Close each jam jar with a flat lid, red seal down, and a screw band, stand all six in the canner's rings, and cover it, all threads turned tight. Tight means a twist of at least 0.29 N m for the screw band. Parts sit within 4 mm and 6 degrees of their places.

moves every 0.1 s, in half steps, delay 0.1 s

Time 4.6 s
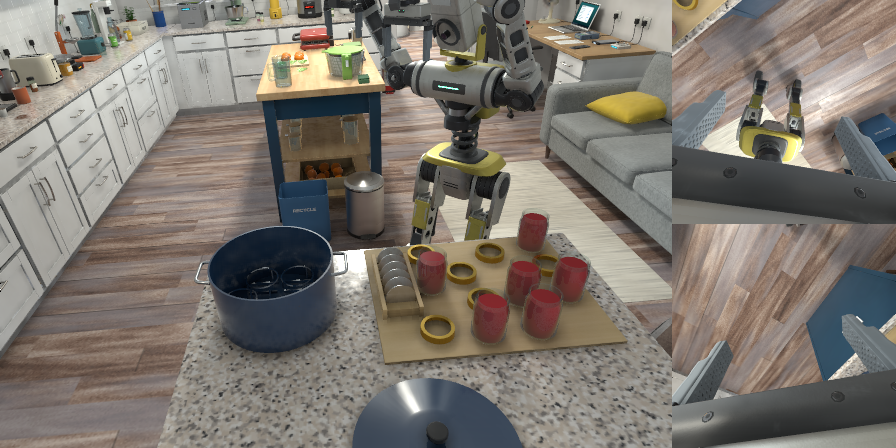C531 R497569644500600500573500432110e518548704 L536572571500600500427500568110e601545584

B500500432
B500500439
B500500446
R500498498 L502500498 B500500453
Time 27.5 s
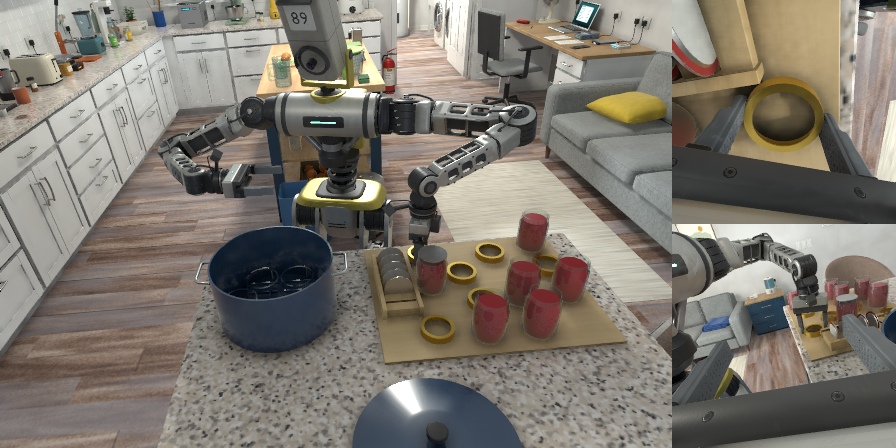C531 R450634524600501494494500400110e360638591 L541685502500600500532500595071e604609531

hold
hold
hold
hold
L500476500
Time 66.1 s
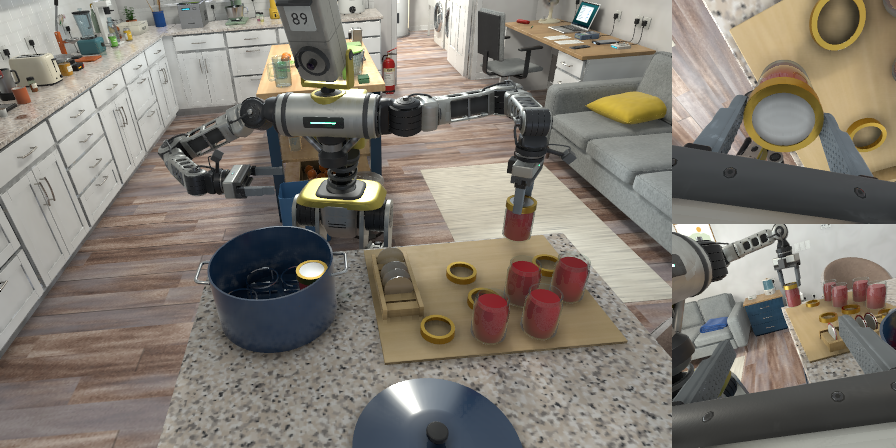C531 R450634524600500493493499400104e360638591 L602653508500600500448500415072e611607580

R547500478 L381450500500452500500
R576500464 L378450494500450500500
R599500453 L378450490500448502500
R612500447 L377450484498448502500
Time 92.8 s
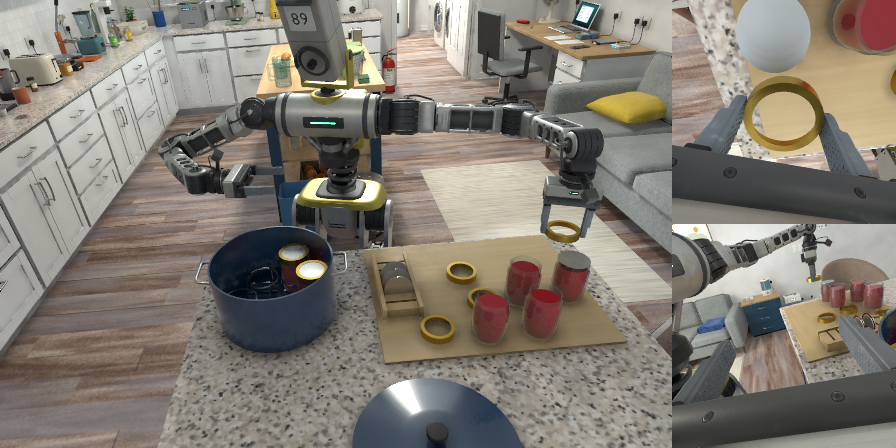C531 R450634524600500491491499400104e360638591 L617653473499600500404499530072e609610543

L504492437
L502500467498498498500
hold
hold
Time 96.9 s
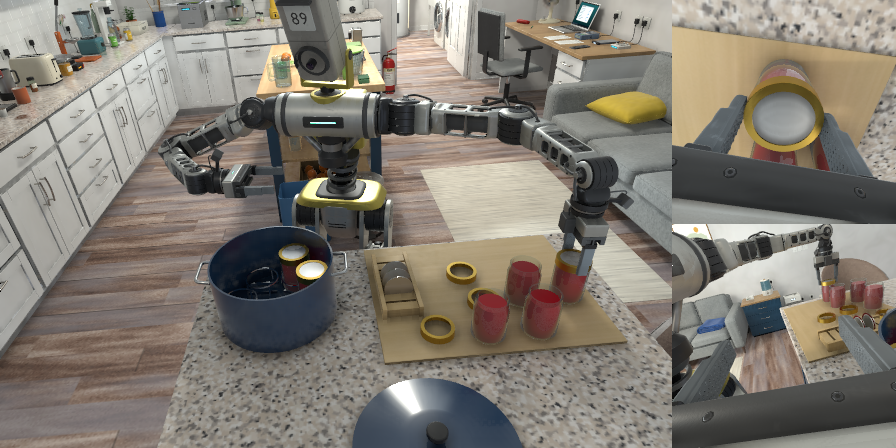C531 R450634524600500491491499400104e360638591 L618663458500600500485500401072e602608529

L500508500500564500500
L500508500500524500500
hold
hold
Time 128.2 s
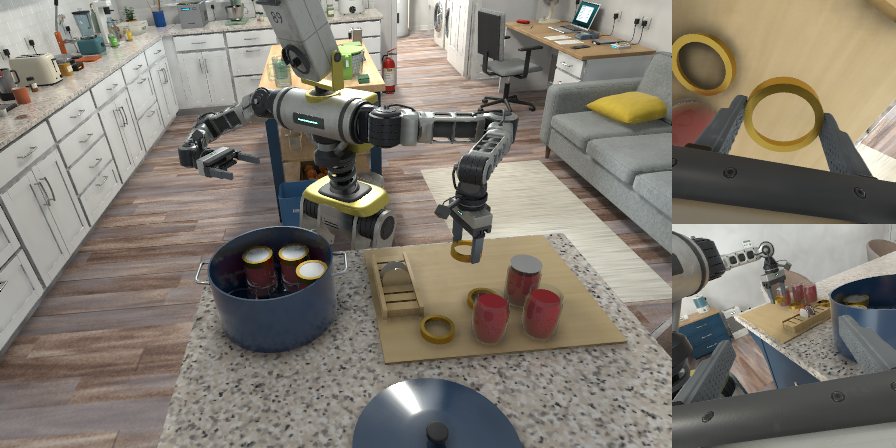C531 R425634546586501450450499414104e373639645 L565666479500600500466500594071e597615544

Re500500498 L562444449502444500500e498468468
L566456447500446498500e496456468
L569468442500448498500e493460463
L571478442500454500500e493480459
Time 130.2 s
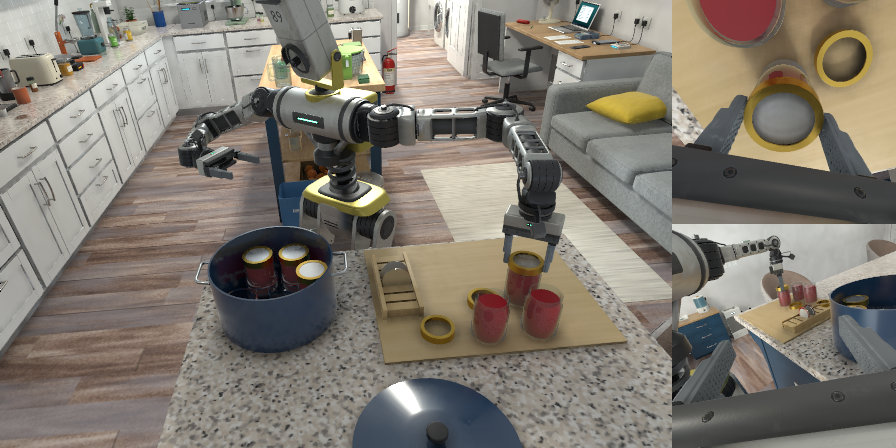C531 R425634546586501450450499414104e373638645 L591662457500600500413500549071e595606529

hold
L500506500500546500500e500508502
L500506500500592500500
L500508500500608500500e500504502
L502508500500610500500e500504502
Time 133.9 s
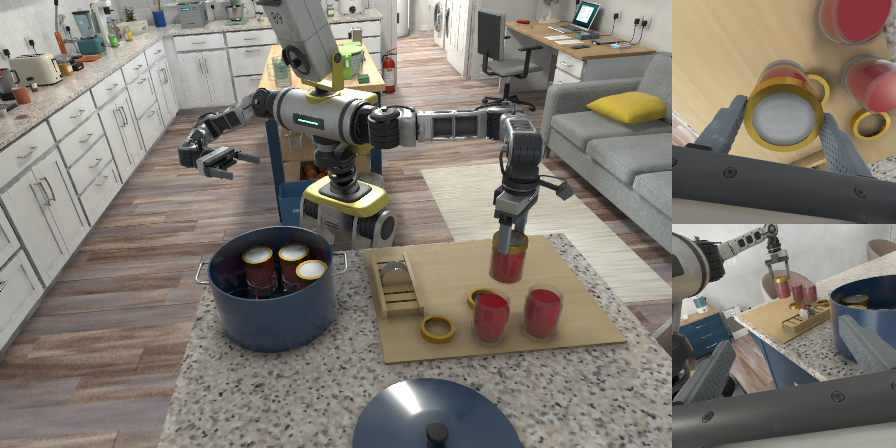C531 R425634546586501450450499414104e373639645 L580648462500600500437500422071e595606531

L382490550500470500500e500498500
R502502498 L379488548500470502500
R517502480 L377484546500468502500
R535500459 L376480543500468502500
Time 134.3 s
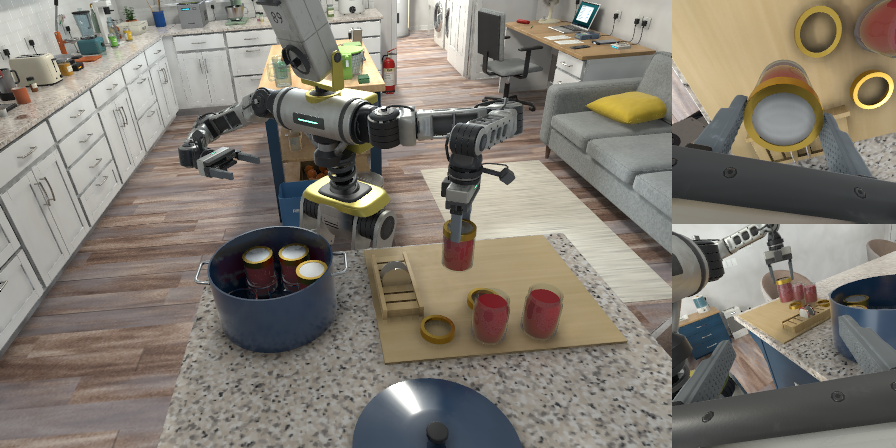C531 R425634545586501450450499414104e373639645 L558647471501600500454500411071e595605532

R554500434 L376474537500468502500
R570498416500498500500 L377468532500466502500
R578498405 L377462528500466502500
R580500403 L378460524500468502500
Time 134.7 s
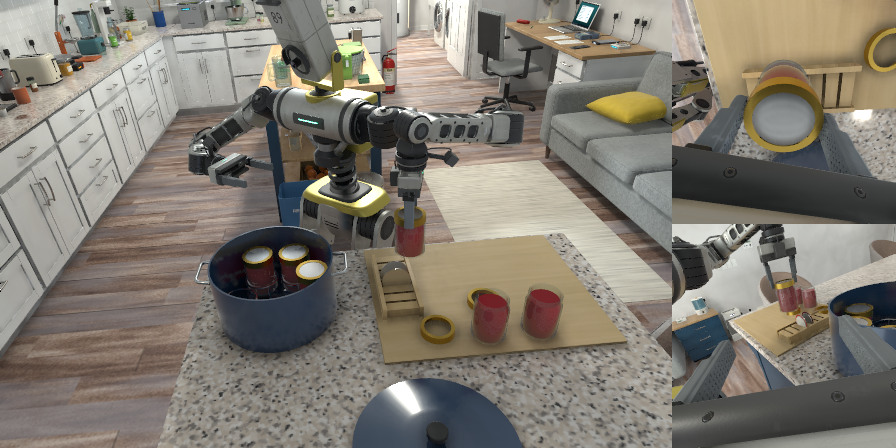C531 R439634529587500451451499413104e372648628 L527641481501600500481500402071e590605516

R575500409502500500500 L386458519500470502500
R568500418 L397456516500472502500
R568500420500500500500 L397454514500472502500
R571500414500500500500e533494395 L389450515500470502500e390456430
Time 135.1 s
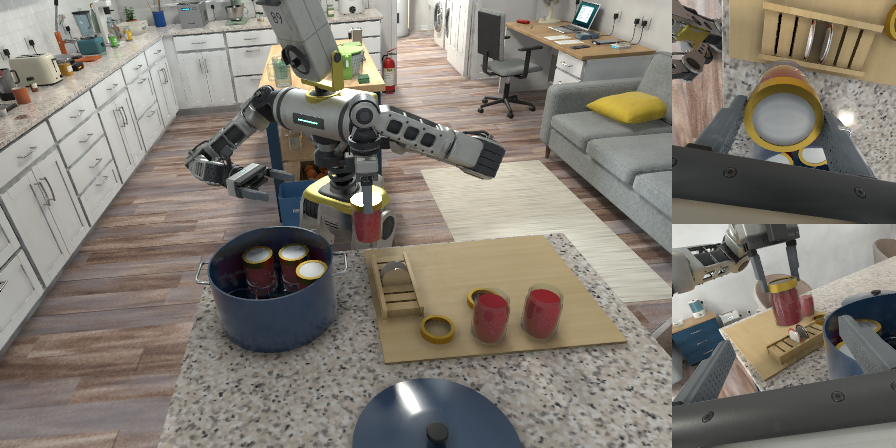C531 R455634510587500452452500413104e375652602 L503632485500600500503500400071e570610489

R564500421e534490407 L391452518500470500500e396438449
R549500441e531492431 L402462523500474500500e411438469
R530500464e521494461 L413474528498480502500e427438485
R512502484e508496485 L418484533498482502500e435434496
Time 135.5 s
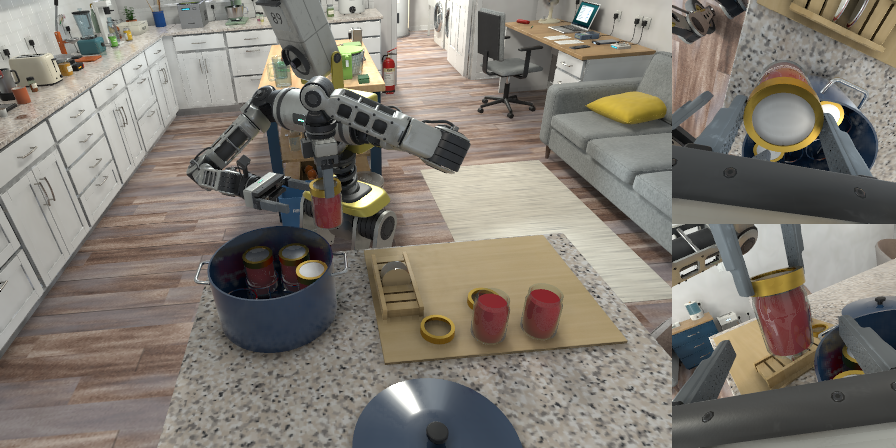C531 R468633495588500452452500412104e382651582 L481623489501600500523500403071e547599477

R502502498500500500500 L428492534500484502500e442442502
L443496528500488502500
L464496519500492502500
R500500500 L481498511
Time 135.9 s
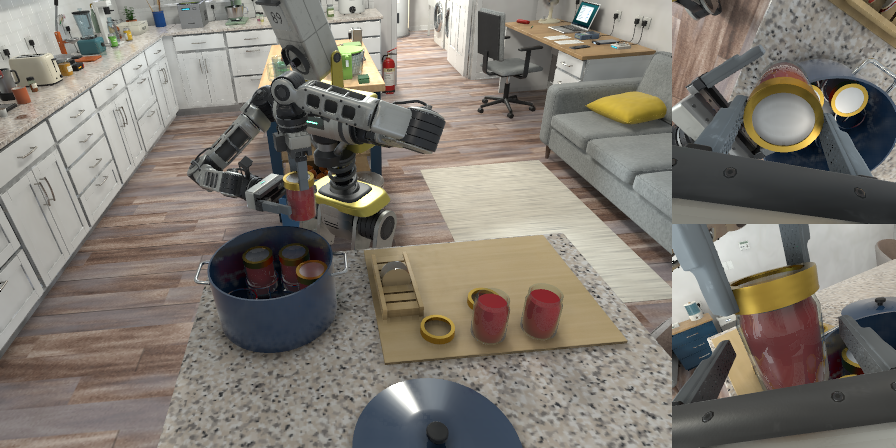C531 R469634494588500452452500412104e384651580 L466622495500600500533500406071e534587477

R500500500500500500460
R500500500500500500460 L498498500500500500500
R500500500500500500460
R502500500500500500460
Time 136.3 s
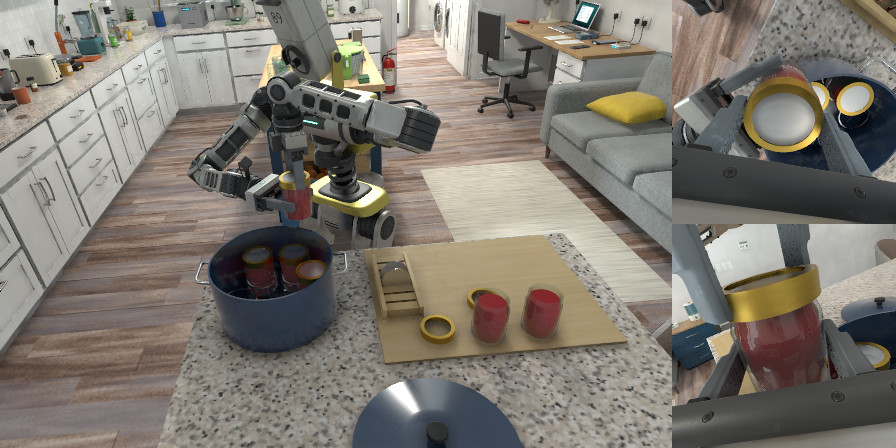C531 R469634494588500452452500412071e384651580 L465622496500600500534500406071e532587477

R502500500500500500490
R500500502500500500490
R500500502500500500490
hold
L500496500
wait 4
L500496500500540500500
L500498500500582500500e498504498
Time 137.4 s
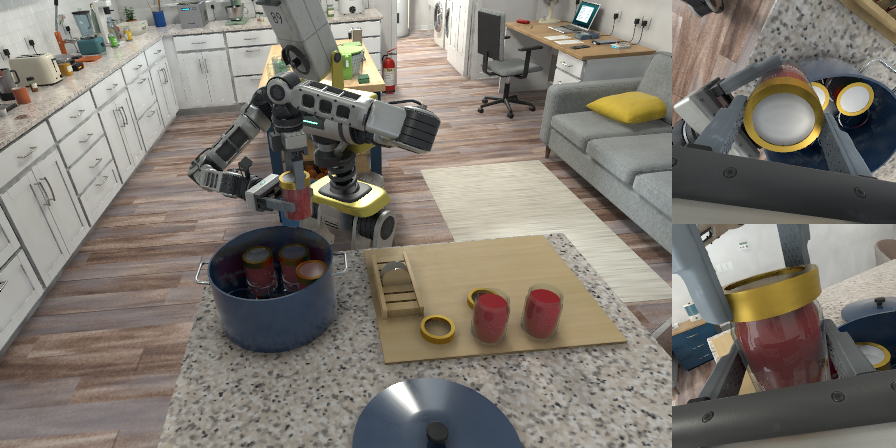C531 R469634494588500452452500412071e384651580 L465622496500600500534500406071e531587477

L500498500500598500500e502496502
L500498500500598500500
L500496500500598500500e498504498
L500498500500594500500e502494502
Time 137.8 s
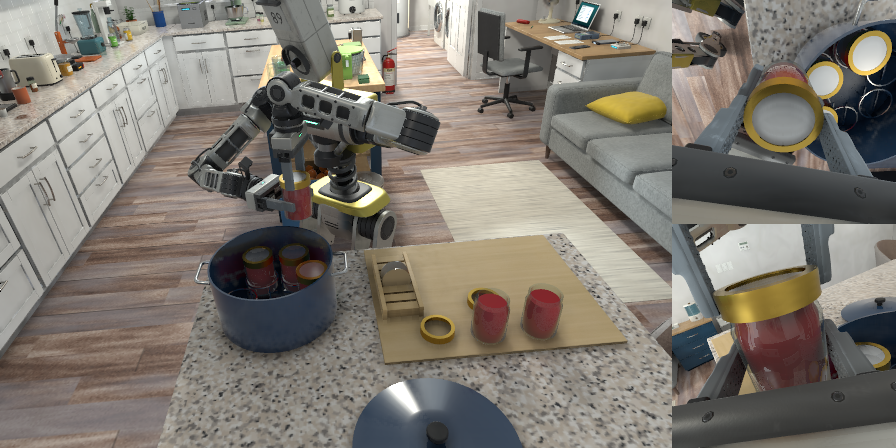C531 R469634494588500452452500412071e384651580 L465622496500600500468500405071e531588476

L500498502500572500500
L500496502500546500500
L500496502500534500500
L500498502500532500500
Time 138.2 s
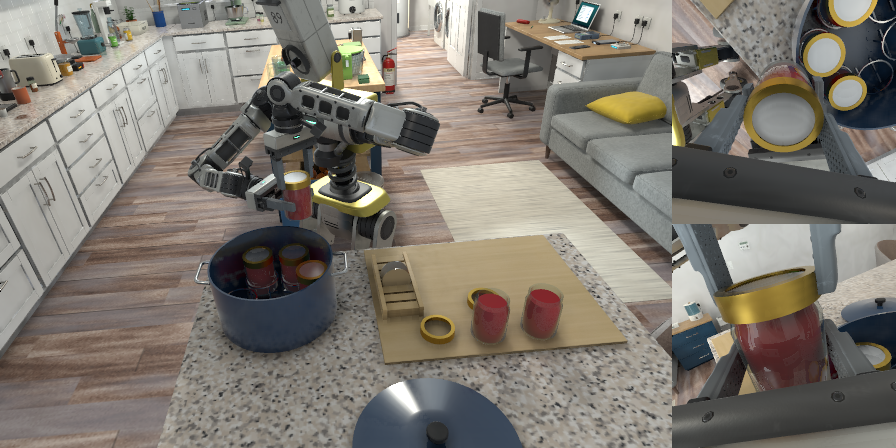C531 R469634494588500452452500412071e384651580 L465622496500600500426500433071e531588476

L500498502500534500500e500500500
L500496502500538500500
L500496502500560500500e504490503
L500498502500584500500
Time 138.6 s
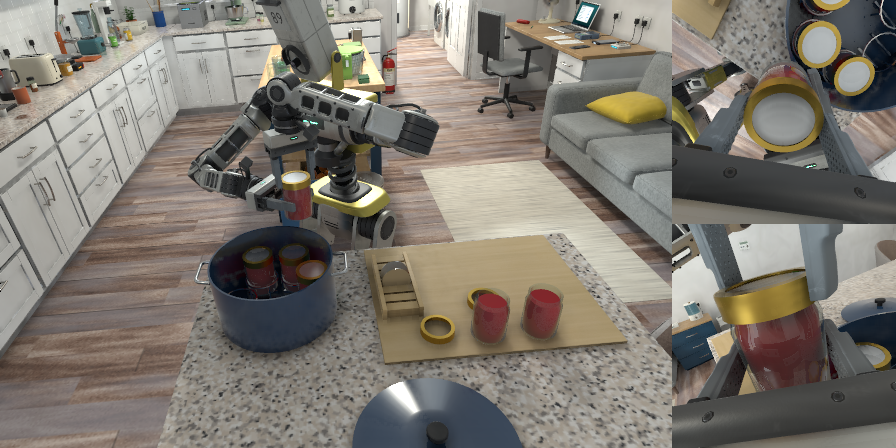C531 R469634494588500452452499412071e384651580 L465622496500600500409500458071e531589476

L500498502500596500500e500500500
L500498502500594500500e504496501
L500496502500572500500e504496501
L502496502500546500500
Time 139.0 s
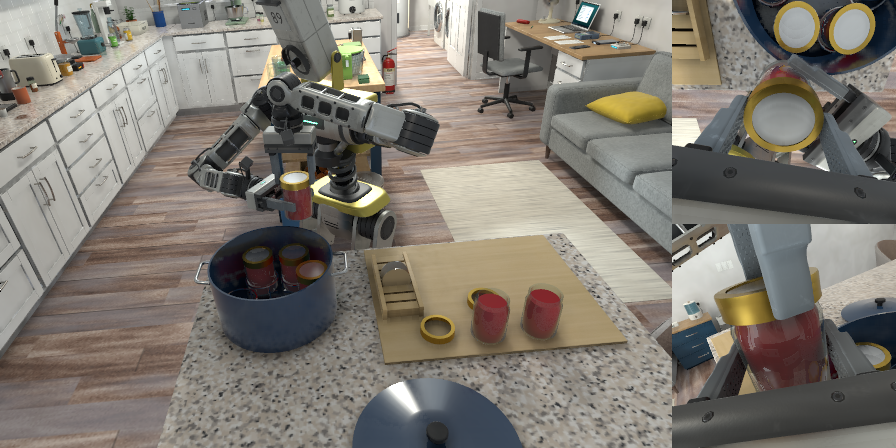C531 R469634494588500452452499412071e384651580 L465623496500600500403500524071e531588476

L502496502502534500500
L502498502502534500500
L500496502500534500500e500500500
L500496502500534500500
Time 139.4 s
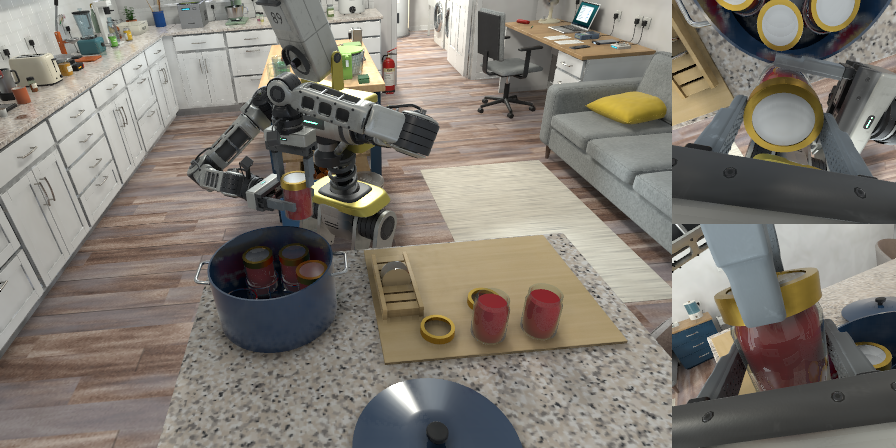C531 R469634494588500452452499412071e384651580 L465623496500600500415500552071e531589476

L502496502500542500500e504490503
L502496502500548500500e506490503
L502496502500542500500
L502498502500534500500
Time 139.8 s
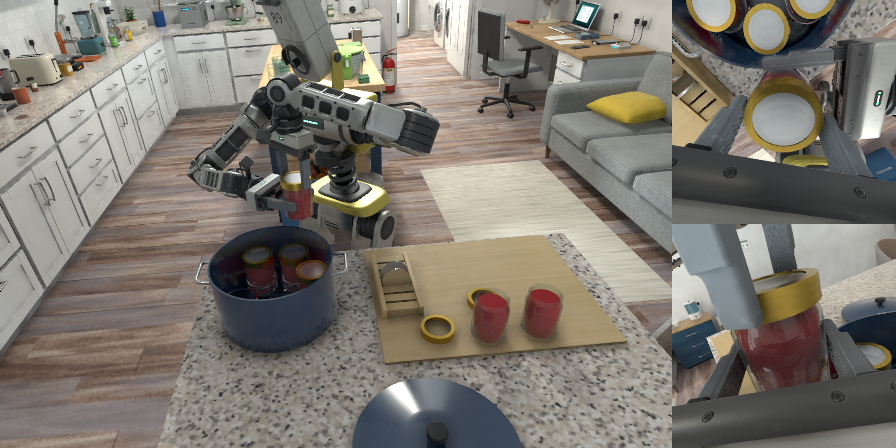C531 R469634494588500452452499412071e384651580 L465623496500600500435500576071e531588476

L502496500502526500500
L502496500502522498500e500498500
L502496502500520498500
L502496502500520500500
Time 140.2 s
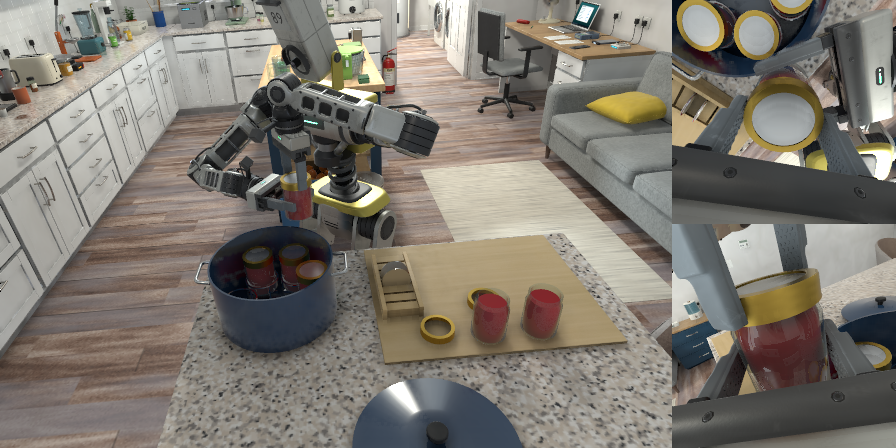C531 R469634494588500452452500412071e384651580 L465623496500600500453500588071e531589476

L502496502500520500500
L502496500500520500500
L502496500500520498500
L502496502500520498500
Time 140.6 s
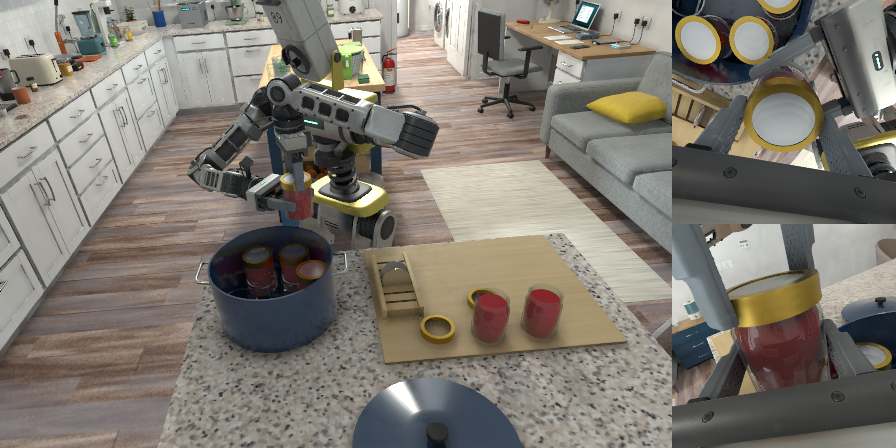C531 R469634494588500452452499412071e384651580 L465623496500600500467500595071e531589476

L502498502500522500500
R500500500500500500500 L500496500500496500500
hold
hold
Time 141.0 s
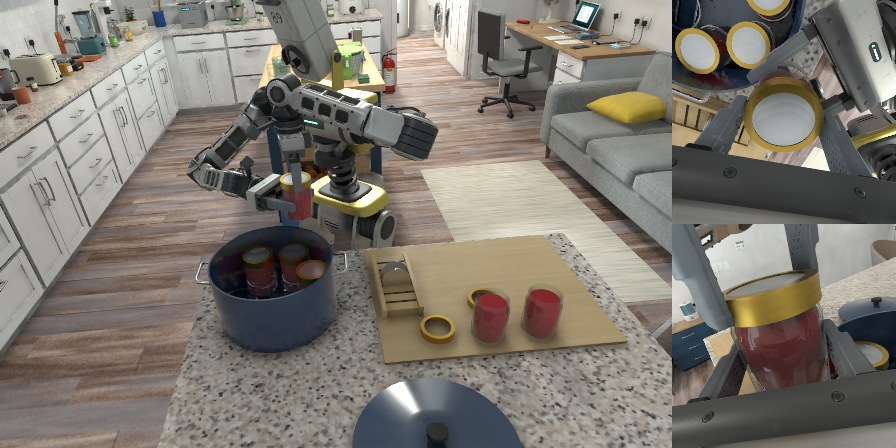C531 R469634494587500451451499413071e383650580 L465623496500600500475500597071e530590475

hold
hold
L500496500500504500500
L500498500500512500500
L500498502500518500500
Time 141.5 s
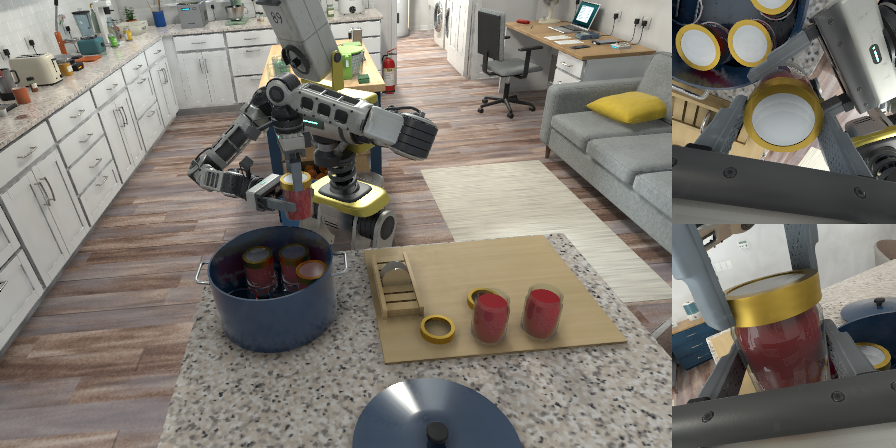C531 R469634494587500452452499413071e384651580 L465623496500600500473500596071e530590475

L500496502500518500500
L502496502500516500500
hold
hold
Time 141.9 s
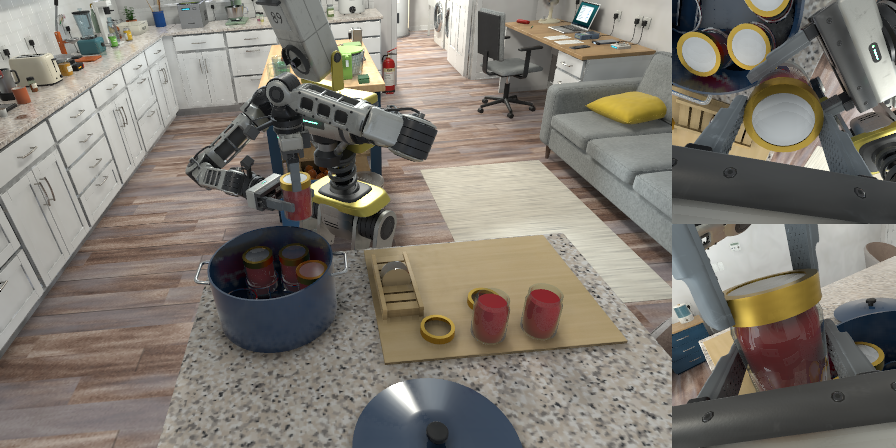C531 R469634493585500447447499415071e382649580 L464623496500600500479500598071e530590475

hold
R503500506500490500533
R501500506
hold
hold
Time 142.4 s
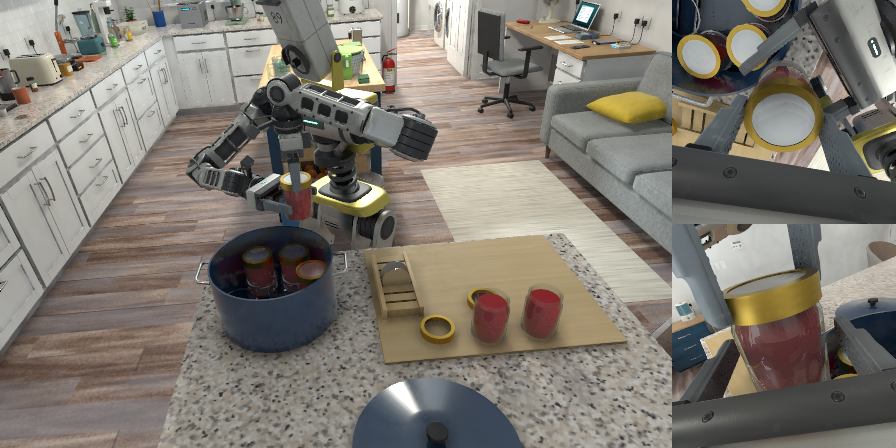C531 R469634494586500449449499414104e383650580 L465623496500600500484500599071e530591475

hold
hold
R478498513
R451498529
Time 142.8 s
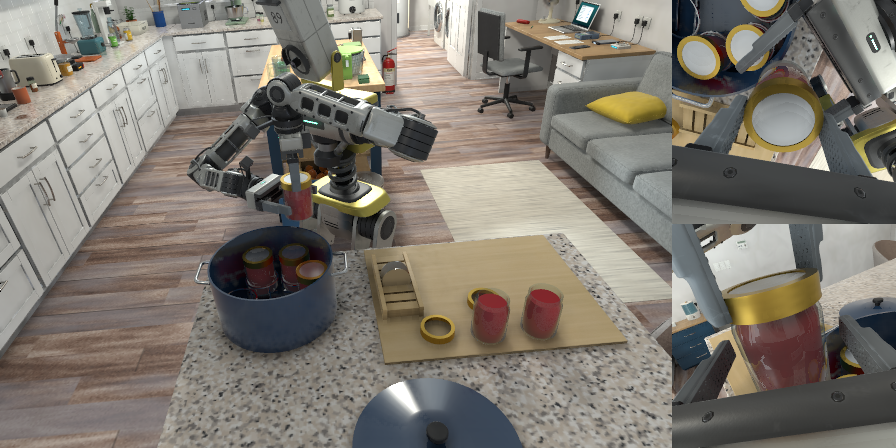C531 R469634494587500451451499413104e383651580 L465623496500600500484500599071e530591475

R424500550 L498496502
R410500568 L498496498
R411500588 L491498481500492500500
R421500601 L482498458500482500500
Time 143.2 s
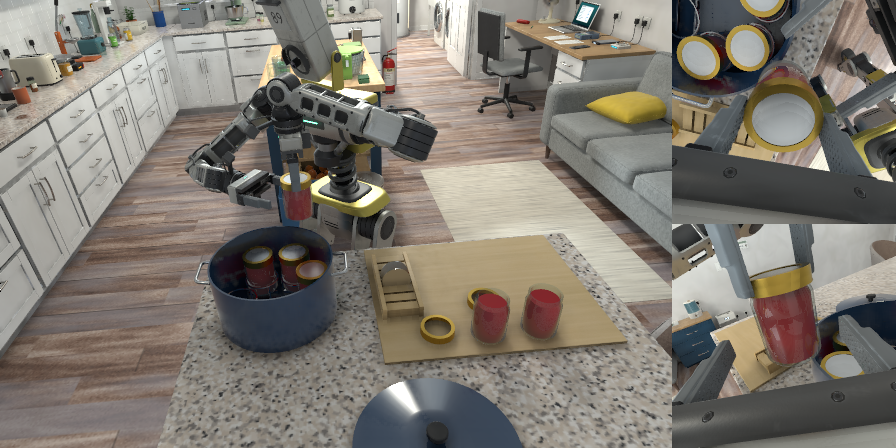C531 R454634504587500451451499413104e377652594 L464623496500600500484500599071e530591475

R428502608 L471498431500468500500e488498500
R432502610 L462498408500458500500e478496499
R433500608 L454498395500450500500e466492500
R437500601 L453498389500444500500e458480505
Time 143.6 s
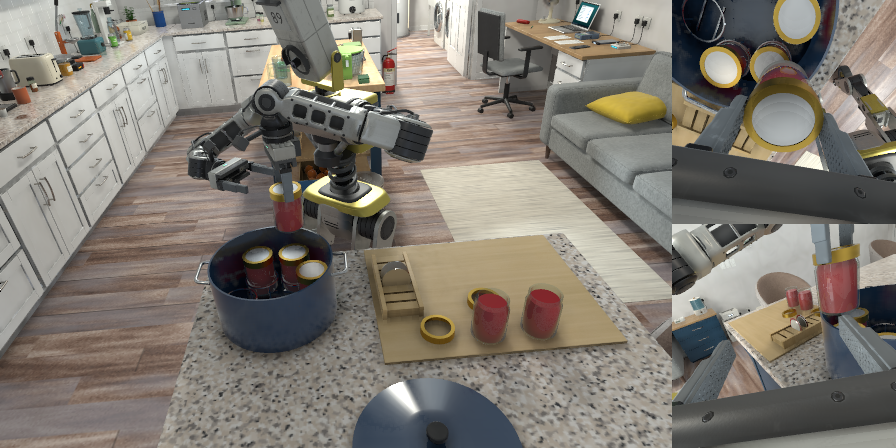C531 R437634527587500451451499413104e372650622 L458623481500600500462500593071e527591475

R450500581 L453496387498442500500e446480507
R467500557 L453496387498444500500e435488509
R484500528 L454500393498450500500e423494512
L457500405498456500500
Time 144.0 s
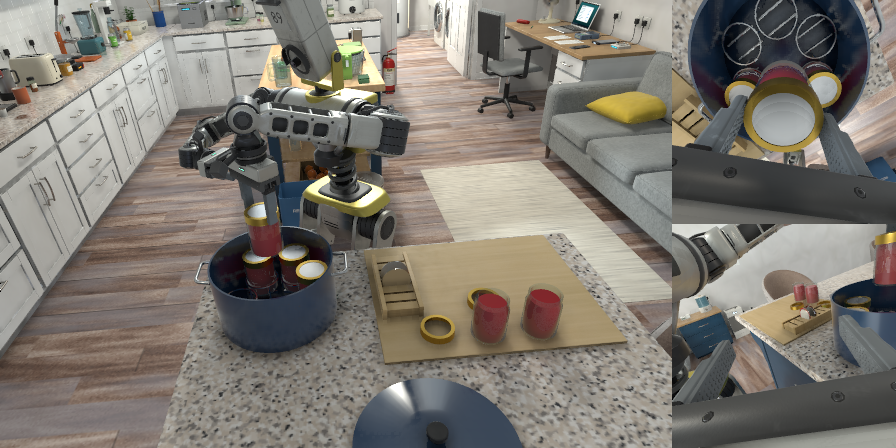C531 R426634545587500451451499413104e373641643 L448623457500600501427500569071e515588476

L468498426498466500500
L477496449498478500500
L489494475498488502500
hold
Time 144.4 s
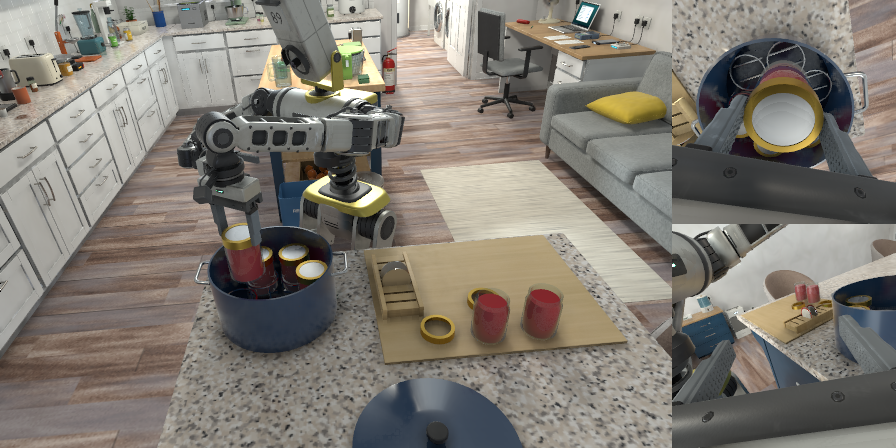C531 R425634546587500451451499413104e373640644 L442624441501600501413500549071e498588480

L500496500
hold
hold
hold
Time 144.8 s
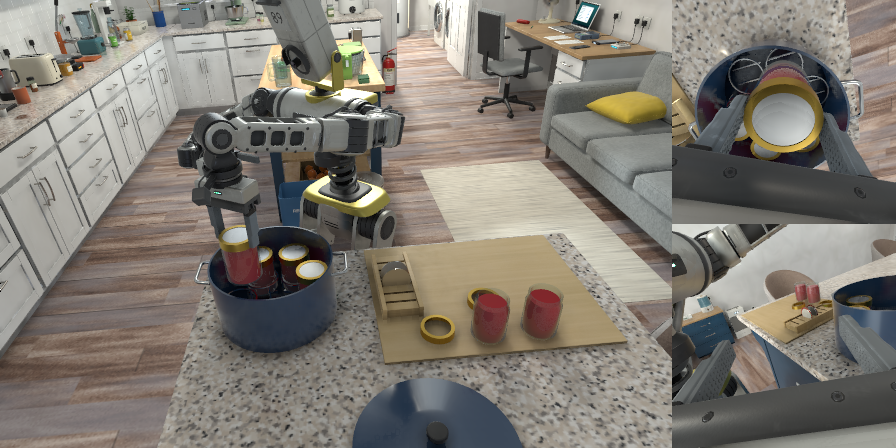C531 R425634546587500451451499413104e373640644 L441624439500600500411500546071e497588480

hold
L498522502
L496554503
L498586500
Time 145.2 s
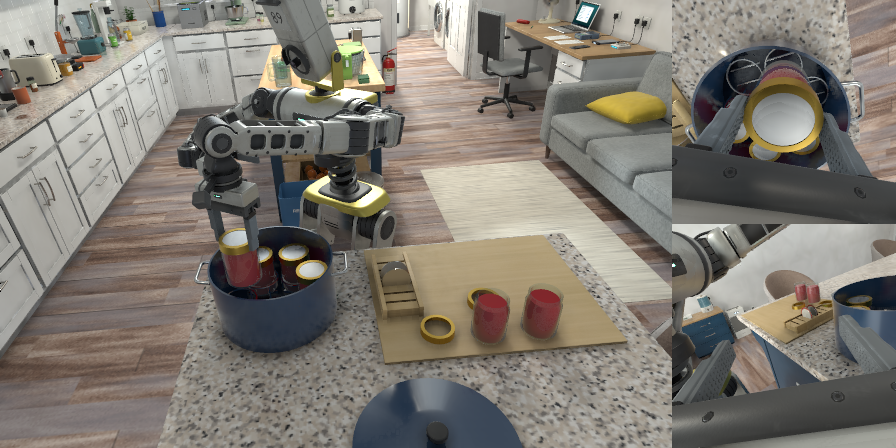C531 R425634546587500451451499413104e373640644 L440628439500600500411500546071e497589480

L498602500
L500600502
L500586502
L500568502
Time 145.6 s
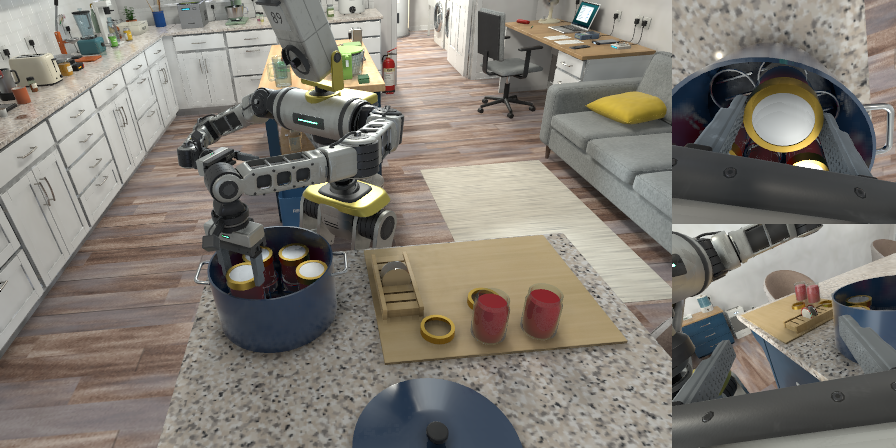C531 R425634546587500451451499413104e373640644 L440650439500600500411500546071e502599476

L500556502
L500540502
L500530500500502500512
L500514500
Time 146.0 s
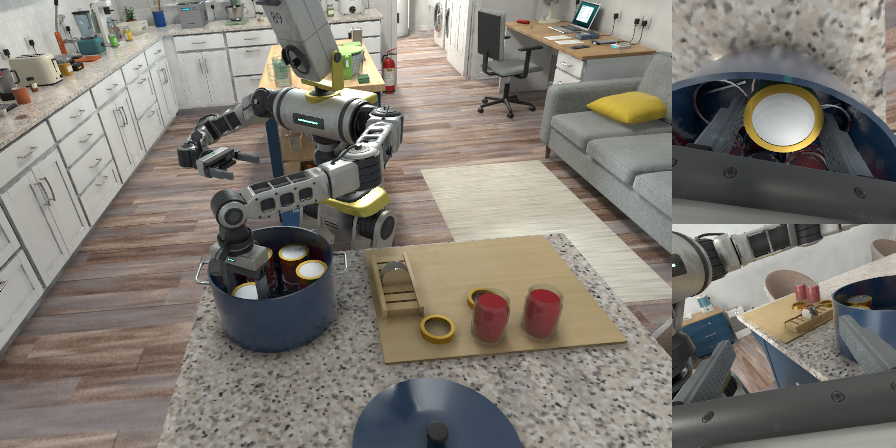C531 R425634546587500451451499413104e373640644 L440662439500600500411500546076e503605475

L502506502
hold
hold
hold
L500476500
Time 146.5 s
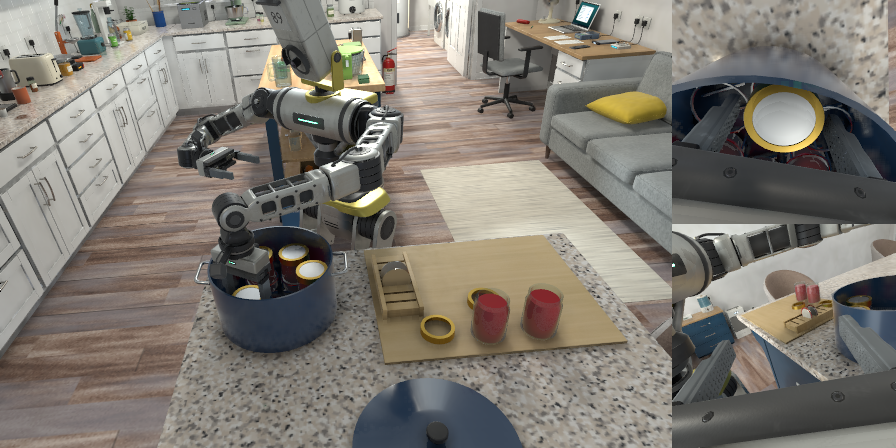C531 R425634546587500451451499413104e373640644 L440663439499600500412500547083e503606475

L502450500
L509442505500496500500
L526450511500494498494
L553460523500488500500
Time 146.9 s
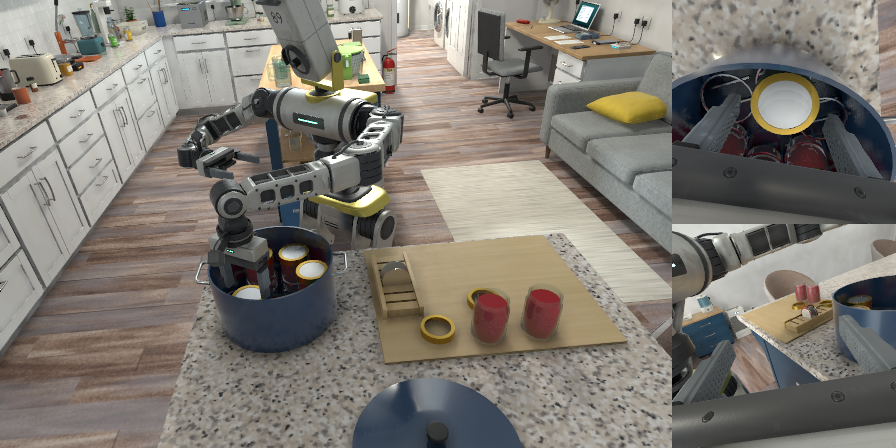C531 R425634546587500451451499413104e373640644 L440656439499600500411500546083e504603475

L581470536500482500500e604476490
L605478547500478500500
L614484552502478500500
L618490553502478500500
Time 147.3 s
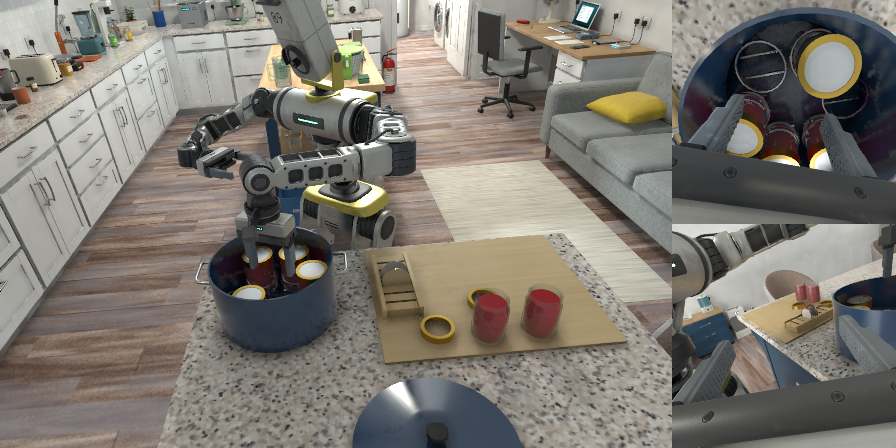C531 R425634546587500451451499413104e373640644 L457647447500600499406500535077e525598473

L618492555502476500500
L620496555502472498500
L620500553502470498500
L618510553502474500500
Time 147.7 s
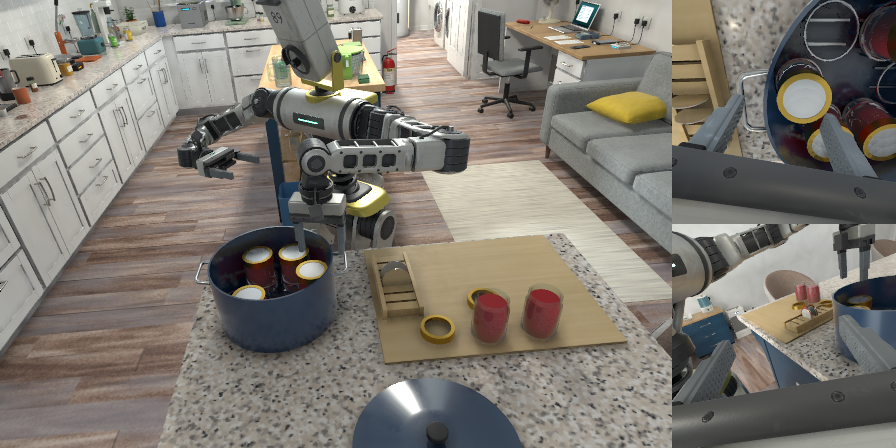C531 R425634546587500451451499413104e373641644 L483645458500600499401500517077e552601479

L618518553502478500500
L614528552502482498500
L603538547502486498500
L577538536502488500500
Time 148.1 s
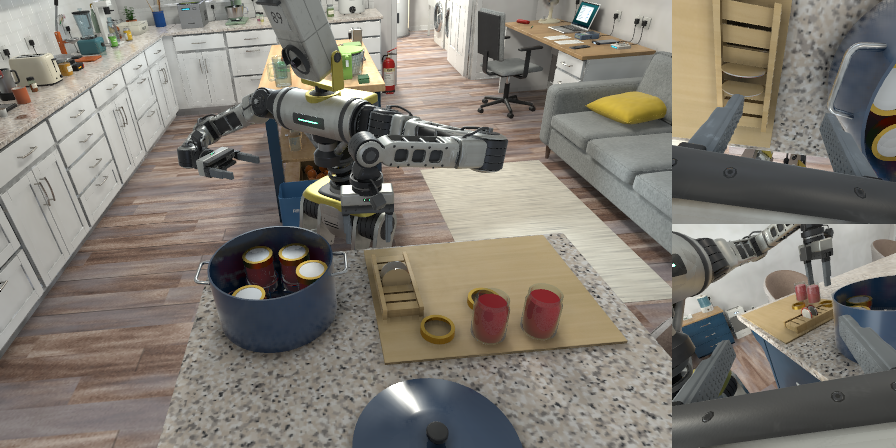C531 R425634546587500451451499413104e373640644 L505648469499600499400499501077e575609494

L552530523502492500500
L526516513502496498500
L508506503
hold
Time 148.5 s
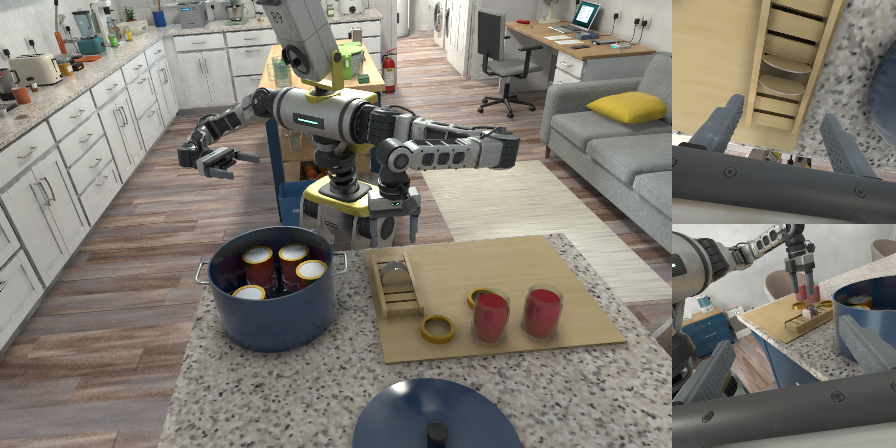C531 R425634546587500451451499413104e373640644 L520655476500600500400500493077e585613506

hold
L500520500e498508502
L500544498
R500500500 L499566496
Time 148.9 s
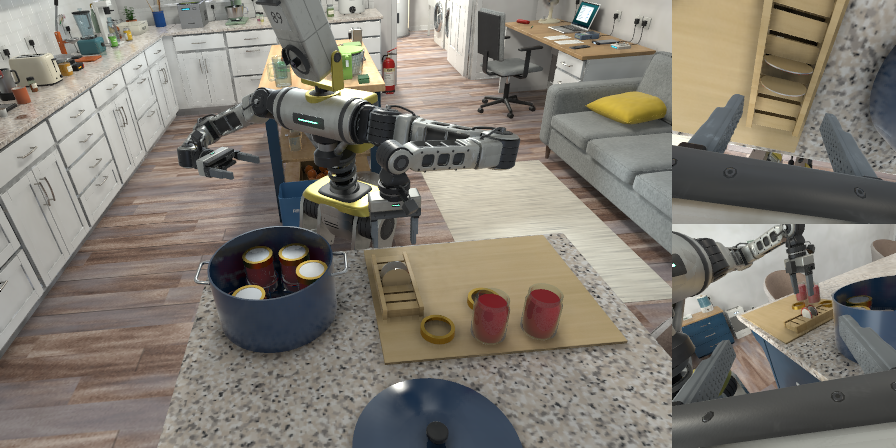C531 R425634546587500451451499413104e373640644 L521656476500600500400500493077e585614506

L500576498
L500564500
L500548500
L500534500
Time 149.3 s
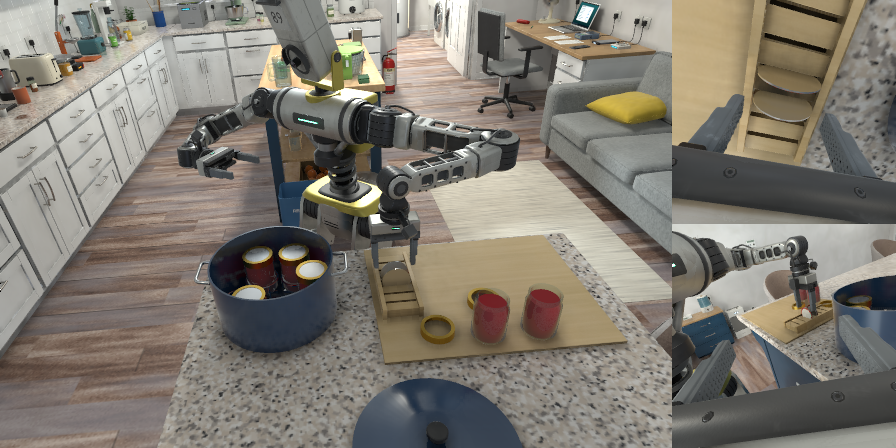C531 R425634546587500451451499413104e373640644 L521670475501600500400501493077e585614507

L500526500
L500514498
L500506500
hold
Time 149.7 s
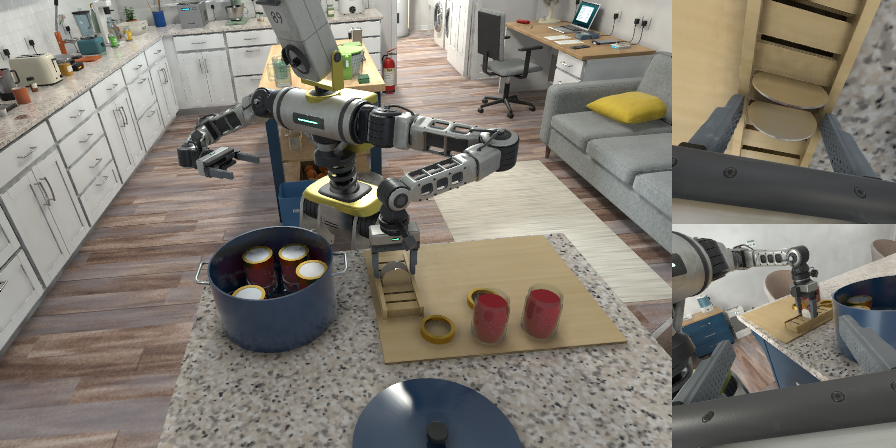C531 R425634546587500451451499413104e373640644 L521678475501600500400501493077e585614506

hold
L500500500500500500486
hold
hold
